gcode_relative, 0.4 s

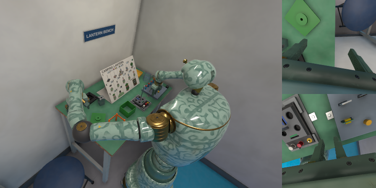R 432 -213 80, 1 0 -100, 14 -99 0, 26. L 522 417 146, 0 -1 -100, 0 100 -1, 110. Base. Camera -92 611 923, 46 -57 -67, -63 -75 20

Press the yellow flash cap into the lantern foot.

T1 G91 G1 X22.4 Y-80.3 Z-3.9 A0.0 B0.4 C-5.4 S25.9
